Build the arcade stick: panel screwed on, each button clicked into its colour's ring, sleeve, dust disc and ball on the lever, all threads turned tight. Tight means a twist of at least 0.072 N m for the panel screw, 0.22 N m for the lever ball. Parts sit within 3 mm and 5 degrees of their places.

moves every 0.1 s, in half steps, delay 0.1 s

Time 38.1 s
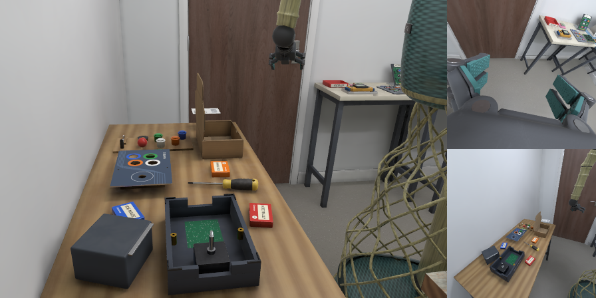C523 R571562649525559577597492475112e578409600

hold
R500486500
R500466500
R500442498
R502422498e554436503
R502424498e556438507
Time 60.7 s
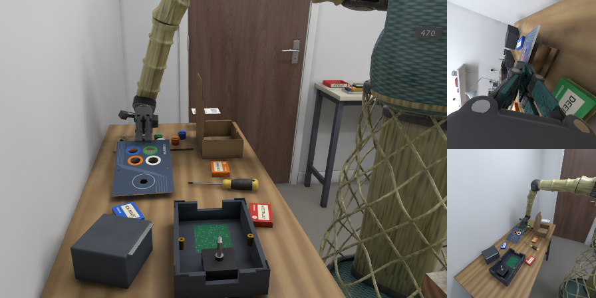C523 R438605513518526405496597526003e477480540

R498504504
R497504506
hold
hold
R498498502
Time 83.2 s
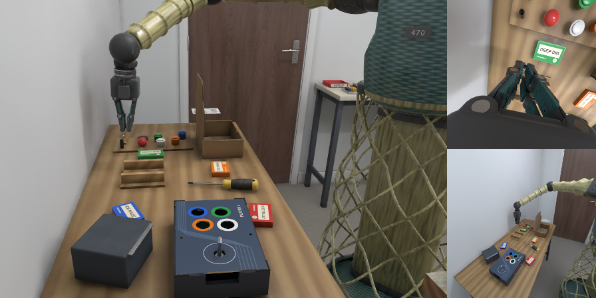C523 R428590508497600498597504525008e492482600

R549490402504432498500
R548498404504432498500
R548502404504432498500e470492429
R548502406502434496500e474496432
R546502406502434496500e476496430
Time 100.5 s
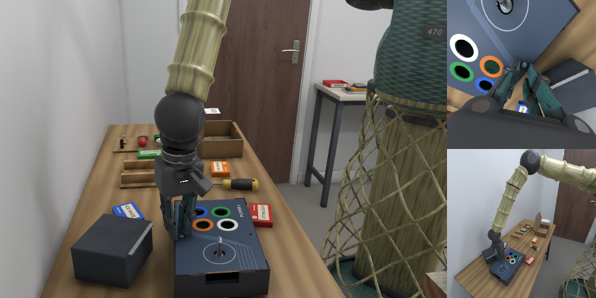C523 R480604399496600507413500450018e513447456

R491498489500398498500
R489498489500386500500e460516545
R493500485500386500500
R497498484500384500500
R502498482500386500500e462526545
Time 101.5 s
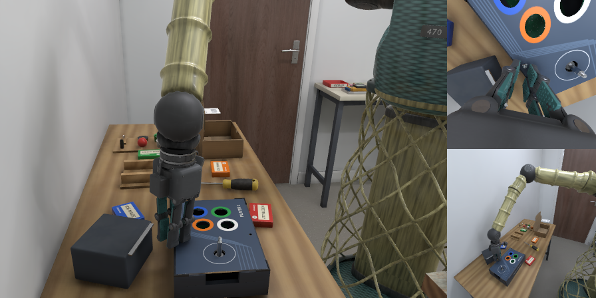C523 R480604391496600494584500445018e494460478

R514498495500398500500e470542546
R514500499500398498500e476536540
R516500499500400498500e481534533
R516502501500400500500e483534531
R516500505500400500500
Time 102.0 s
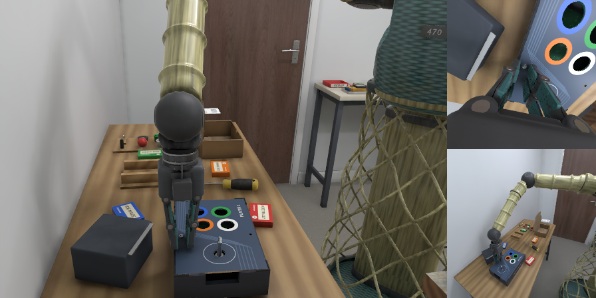C523 R484604391502600493593500536018e487470488

R515500509500400500500
R511498509500400498500e490524521
R509500511500398498500e490528517
R507500515500396500500e493520515
R505500514500396500500e495514516
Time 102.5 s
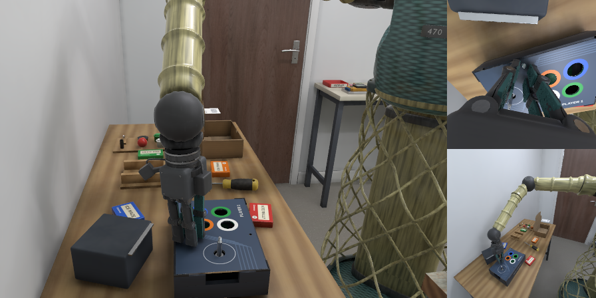C523 R487604394507600498525500597018e485476493

R503500514500396500500e495518510
R499500514500396500500e495516512
R497500514500394500500e497510506
R493500513500394500500e497510506
R491500511502394500500e497512506
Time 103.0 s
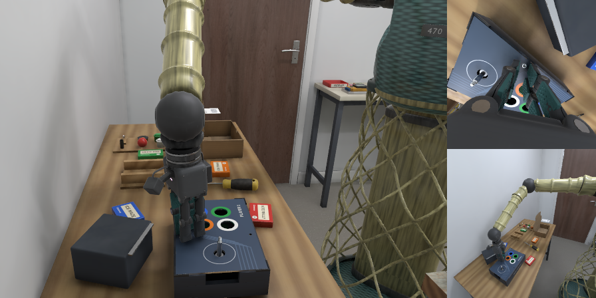C523 R486604398506600505434500575018e484480495

R487496507502396500500e500506504
R489502507502406500500e497516510
R494502503500442500500
hold
hold
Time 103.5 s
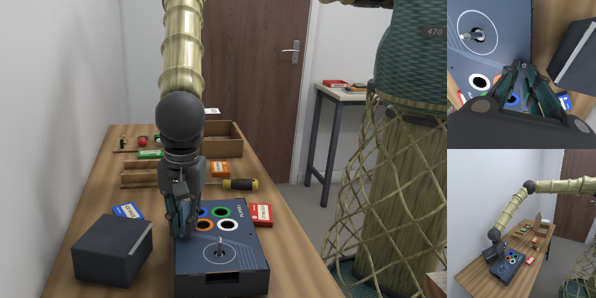C523 R483604399501600507402500520018e483482497

hold
hold
hold
R500502500
R502504500
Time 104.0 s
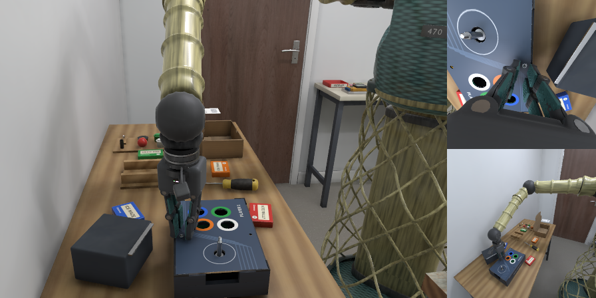C523 R483604399501600507402500520018e483482497

hold
R502502500500500500482
R502500500500506500500
R502500500502518500500
R508500497500550500500e500502500
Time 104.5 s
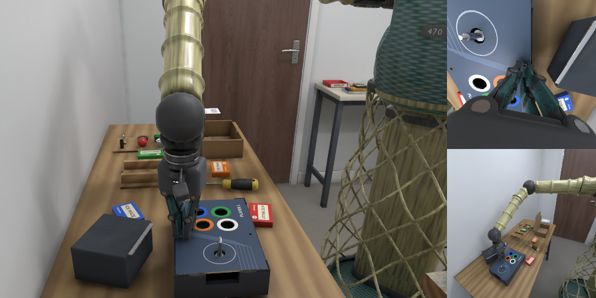C523 R484604399502600507403500526007e483482496

R513500493500586500500e500504500
R513500491500604500500
R511500489500606500500
R509500487498606500500e500496498
R505500486498606500500e500496498
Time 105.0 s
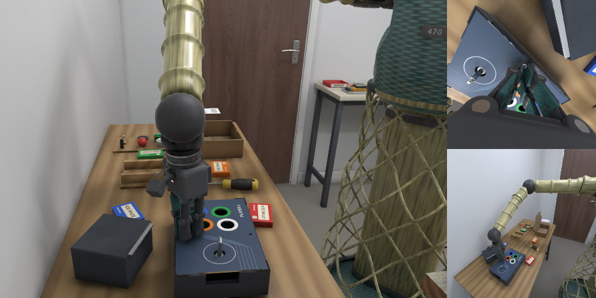C523 R487604397507600503461500592007e484481496

R503500486498604500500e503490494
R499500484500604500500e503492494
R497500486500602500500
R495500488500600500500
R493500487500600502500e512462475
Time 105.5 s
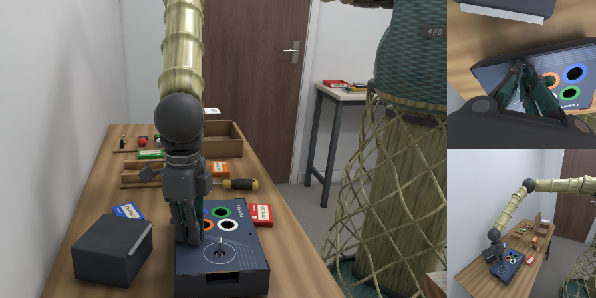C523 R486604393507600496552500585007e485478493

R491500489500602502500e520448460
R489500493500602500500e526438450
R486500497500602500500
R486500499502602502500
R486500501502602502500e525462460
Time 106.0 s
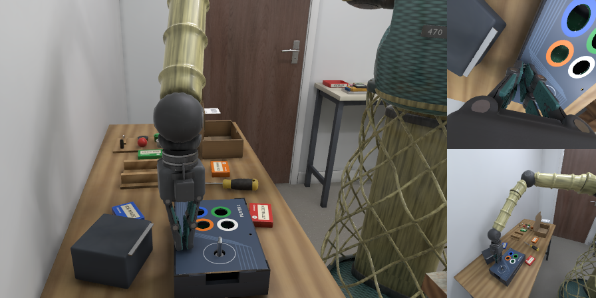C523 R483605390501600492600499507008e491464482

R486500505502602502500e525466462
R485500507500604500500
R487500511500606500500
R489500513502606502500e538462451
R491500515502606502500e540466449
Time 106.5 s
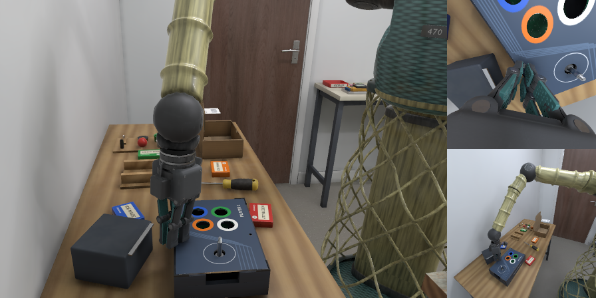C523 R479605392495600494561499421008e499455472

R495498516502606502500e540470449
R496498518502606500500
R500498518502606500500
R503498516502606500500
R507498517502606500500e540484457
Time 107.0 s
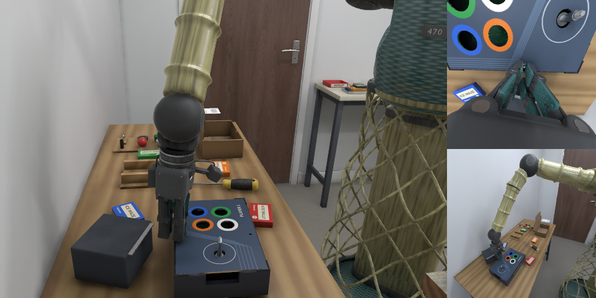C523 R479605396494600501467499406008e509449459

R509498515502606500500e537488461
R511498513502606500500e537490461
R509498509502582500500e529494470
R504498504502540500500e515496485
hold
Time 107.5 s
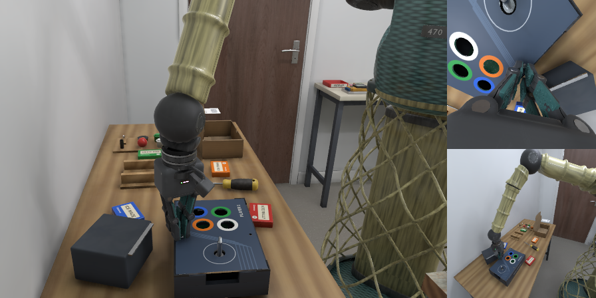C523 R481605399497600506410500455008e517446452

hold
hold
R500498500502498502510
hold
hold
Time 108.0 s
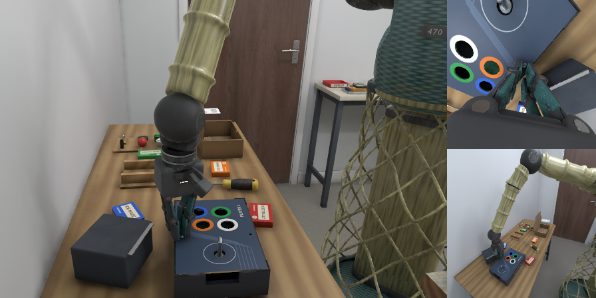C523 R481605399496600507410500456018e517446451

R502500500500500500500
R498498498500474500500
R493498493500428500500e472506528
R489498489500396500500e460508543
R489496487500386498500e458512545
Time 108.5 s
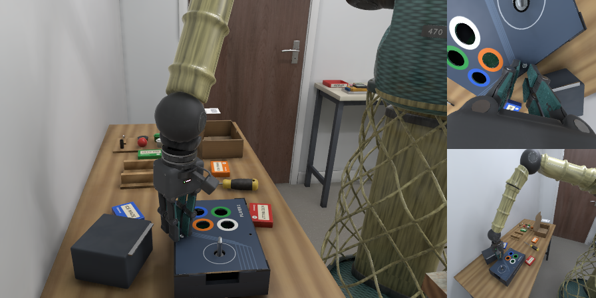C523 R479604397494600504439500421018e513447456

R493498485500384498500e458516545
R497498484500384500500e458520545
R504500482500384500500e458524549
R506500482500384500500e458528551
R507500485500386500500e457532553
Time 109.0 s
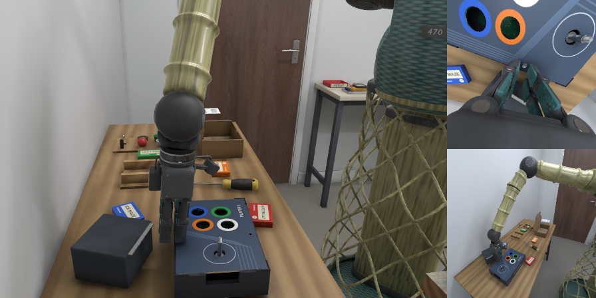C523 R479604393493600497542500409018e501453468

R511500487500390500500e460536551
R515500491500390500500
R515500493500392500500
R516500495500396498500e466546551
R516500497500398498500e468546551
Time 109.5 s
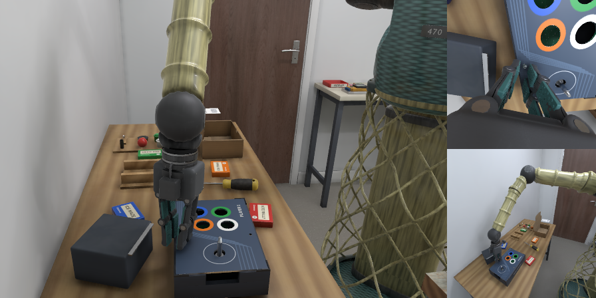C523 R482604390499600493599500487018e492463481

R514502503500400498500e474542542
R516500503500400500500e481534533
R516500505500398500500
R513500507500400500500
R511500511500400498500e490522521
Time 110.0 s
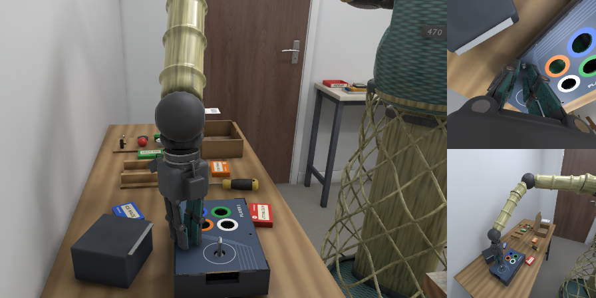C523 R486604392505600495569500573018e487471489

R509500513500398498500e490524519
R505500514500398500500e490526519
R503498514500396500500
R503500516500394500500
R499500514500394500500e495516512
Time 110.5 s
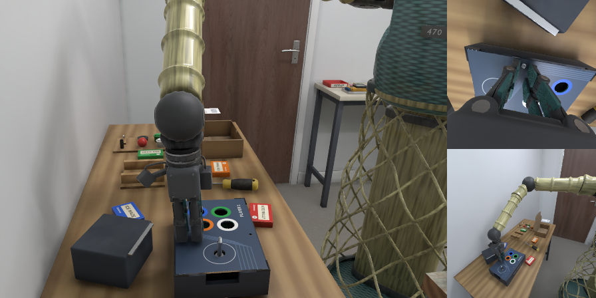C523 R487604396507600501479500598018e485476493

R495500514500394500500e495516512
R491500511502396498500e497514508
R489500509502394500500e500506500
R489502507500392500500e497512506
R492498503500418500500e495518514
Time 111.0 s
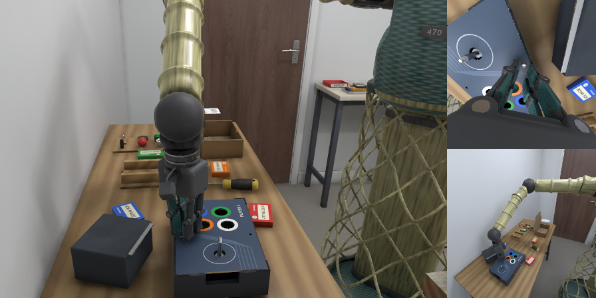C523 R484604399503600507407500536018e484480495

R496498504500462500500
R498500502
hold
hold
hold
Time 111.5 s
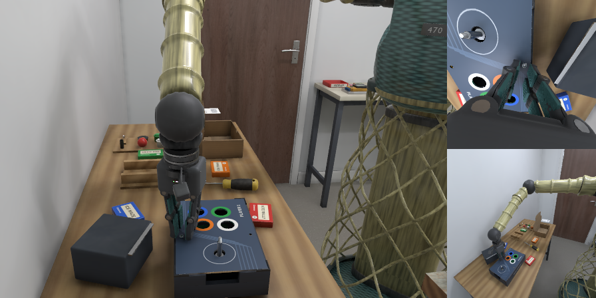C523 R483604399502600507402500520018e484482496

R502502500
R500506500
hold
R500502500500500500482
R500502500500506500500
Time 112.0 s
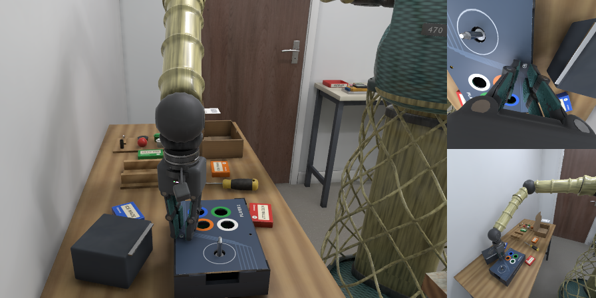C523 R484604399502600507402500520013e484482496

R502502500502518500500
R508502497500552500500
R513502493500586500500e500502500
R513502491500604500500
R511502489500608500500e500498496
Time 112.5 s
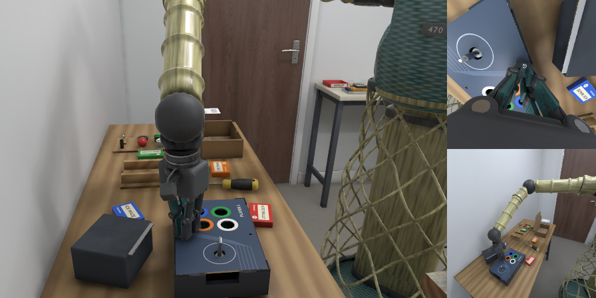C523 R486604398505600505428500569007e484481496

R509502487500606500500
R505502484500606500500e504490494
R501502484500604500500e503494494
R499502486500602500500e503490494
R495502486500602500500e505482486
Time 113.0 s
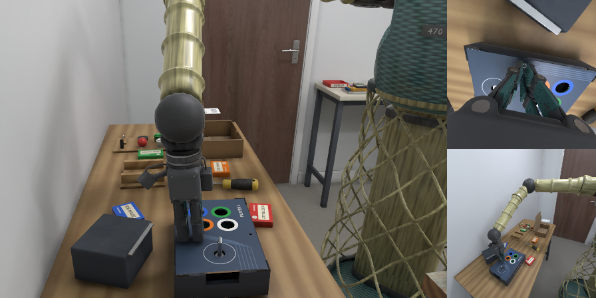C523 R487604394508600499517500599007e484479494

R493502487500602502500e505484486
R491502489500602502500e512464473
R489502491500602500500e517454463
R487502493500602500500e517460467
R486502497500602502500e517464469
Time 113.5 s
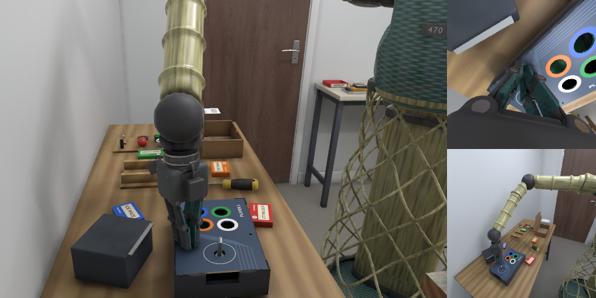C523 R485605391504600493590499543007e488470487

R484502499502602502500e519466467
R484502503502602500500e519468469
R486500505502600502500e521468466
R485500507502600502500
R487500511500602502500
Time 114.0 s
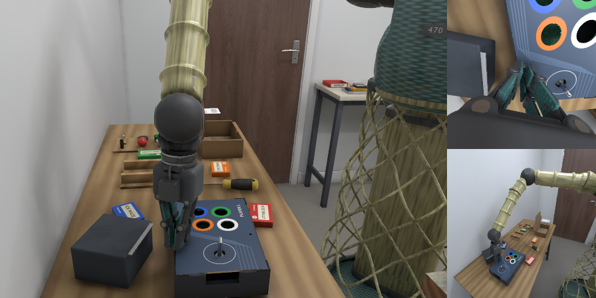C523 R481605391497600493588499452007e493462479

R489500513500604502500e530464458
R491500515502606500500e530470458
R494500518502606500500e534470455
R496500518502606500500e536472455
R500500518502606500500e536476455
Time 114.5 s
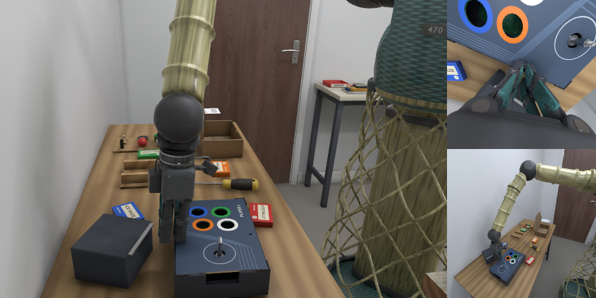C523 R478605394493600499508499400007e501453468

R502500518502606502500e536476459
R507500517502606502500
R509500515502606500500
R511498513502606500500e538484459
R509498509502586500500e529490468
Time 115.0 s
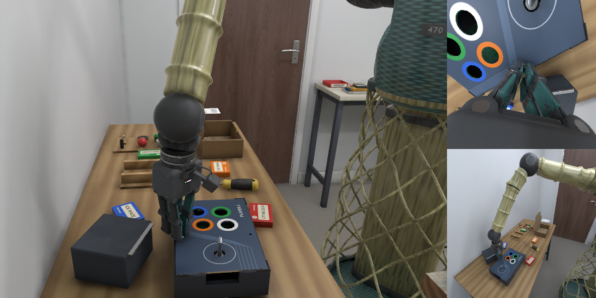C523 R480605398496600505421500439007e510448458

R506498504502544502500e513496485
R502498502500514502500
R500498502500502500500
hold
hold
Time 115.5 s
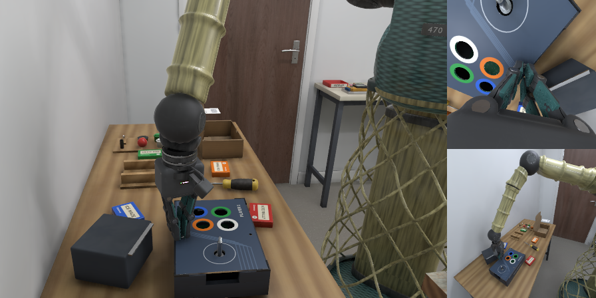C523 R481605399497600507410500456007e512448456

R500498500500498500510
hold
hold
hold
R498500498500478500500
R492498495500436500500
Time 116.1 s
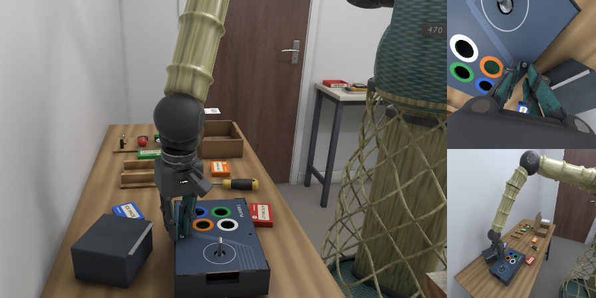C523 R481605399497600506411500454018e511448457

R489496491500402500500
R491496487500390500500e467512539
R495498486500388500500e462518543
R497498484500388500500e462522545
R500498482500388500500e464524543
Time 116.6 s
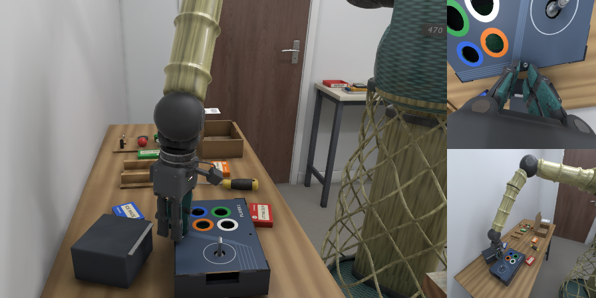C523 R479604396493600501483500401018e502452467

R503500484500388500500e464530543
R507500485500388500500e466530545
R509500487500390500500e468532543
R513500489500392500500e470534542
R515500491500396498500e472534542
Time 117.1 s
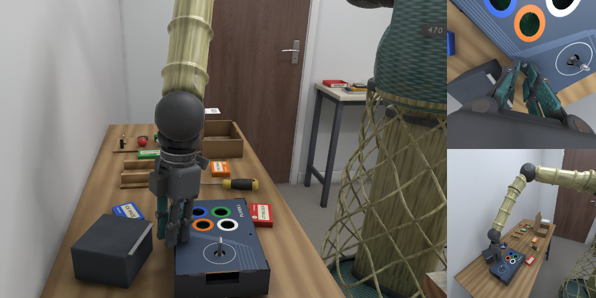C523 R480604392495600495577500436018e494460478

R517500493500398498500e472540542
R514500497500398500500e474540542
R514500501500398500500e479536538
R516500503500398500500e483532531
R516500505500398500500e486532525
